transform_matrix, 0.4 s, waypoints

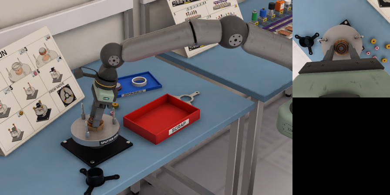R 695 -396 965, 27 -15 -95, -50 -87 0, 47. Base. Camera 1445 669 1810, -58 -63 -51, -73 68 -2
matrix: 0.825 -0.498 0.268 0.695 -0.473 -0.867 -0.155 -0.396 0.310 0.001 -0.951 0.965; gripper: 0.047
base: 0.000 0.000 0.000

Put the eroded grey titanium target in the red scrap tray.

matrix: 0.825 -0.498 0.267 0.695 -0.473 -0.867 -0.155 -0.397 0.309 0.002 -0.951 1.003; gripper: 0.037
